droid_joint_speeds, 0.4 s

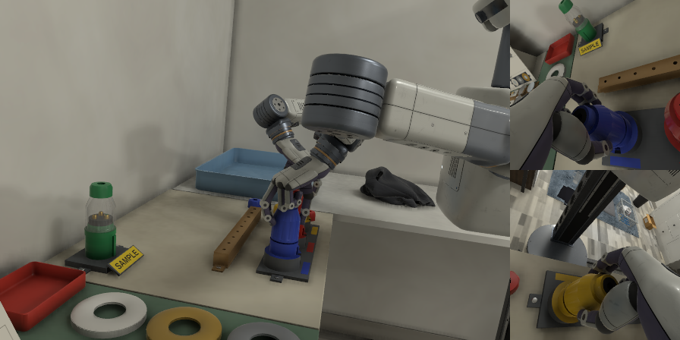R joints 87 39 -88 93 124 -97 -100, 449 -146 889, 0 0 -100, -92 40 0, 49, tips 15 15 125, 24 79 125, 7 80 125, -10 40 61, -21 40 55. L joints 101 29 -104 128 61 -98 123, 452 93 890, 0 0 -100, -91 -41 0, 49, tips 15 -14 125, 24 -78 125, 6 -79 125, -10 -40 62, -21 -39 56. Torso joints 600. Camera 374 938 1171, 17 -96 -21, -98 -20 9

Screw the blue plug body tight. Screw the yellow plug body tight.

[0.02, 0.57, -0.05, 0.53, -0.16, 1.10, 1.46, 0.62, -0.007, -0.076, 0.033, 0.003, 0.042, 0.011, 0.001, 0.039, 0.015, 0.000, 0.001, -0.010, -0.001, 0.001, -0.006, 0.11, 0.66, -0.17, 0.15, -0.23, 1.38, -1.90, 0.62, -0.009, 0.075, 0.030, 0.002, -0.038, 0.011, 0.001, -0.037, 0.013, 0.000, -0.001, -0.010, -0.001, 0.000, -0.004, 0.001]
